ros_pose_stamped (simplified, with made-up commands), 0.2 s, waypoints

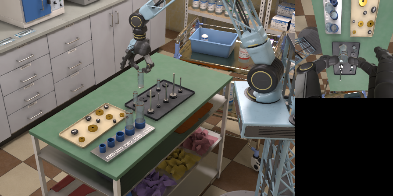R 636 -220 289, 0 -1 -100, 80 -60 0, 24, tips 0 -26 159, 30 98 175, 0 21 161, -30 98 175. Camera 464 1643 1300, 6 -84 -53, -100 -7 0
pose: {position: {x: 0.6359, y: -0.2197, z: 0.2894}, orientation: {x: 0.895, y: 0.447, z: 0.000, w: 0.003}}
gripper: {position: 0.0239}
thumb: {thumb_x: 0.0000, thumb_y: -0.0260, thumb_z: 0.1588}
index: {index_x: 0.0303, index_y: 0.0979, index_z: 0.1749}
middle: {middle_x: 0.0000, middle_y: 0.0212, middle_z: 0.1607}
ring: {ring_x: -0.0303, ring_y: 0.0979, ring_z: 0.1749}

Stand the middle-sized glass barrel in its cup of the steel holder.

pose: {position: {x: 0.6553, y: -0.1672, z: 0.2983}, orientation: {x: 0.894, y: 0.448, z: 0.001, w: 0.001}}
gripper: {position: 0.0091}
thumb: {thumb_x: 0.0000, thumb_y: -0.0150, thumb_z: 0.1527}
index: {index_x: 0.0303, index_y: 0.0951, index_z: 0.1760}
middle: {middle_x: 0.0000, middle_y: 0.0043, middle_z: 0.1516}
ring: {ring_x: -0.0303, ring_y: 0.0950, ring_z: 0.1760}
